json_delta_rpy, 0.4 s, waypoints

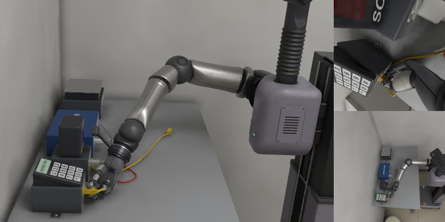R 584 221 41, 44 90 0, 10 -5 -99, 6, tips 13 31 104, 19 50 106, 5 49 105, -8 36 47. Base. Camera 495 1254 649, -8 -93 -35, -100 6 6

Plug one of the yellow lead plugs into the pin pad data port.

{"arm": {"position": {"x": -2.8, "y": -1.7, "z": -4.9}, "rotation": {"roll": 0.5, "pitch": -0.7, "yaw": -0.5}, "grip": 0.00, "thumb": {"thumb_x": 6.9, "thumb_y": 43.2, "thumb_z": -31.7}, "index": {"index_x": -3.9, "index_y": -26.1, "index_z": -13.8}, "middle": {"middle_x": -1.7, "middle_y": -22.4, "middle_z": -13.9}, "ring": {"ring_x": 0.0, "ring_y": -0.4, "ring_z": 0.4}}, "base": {"forward": 0.4, "left": 0.1, "turn_left": 0.0}}
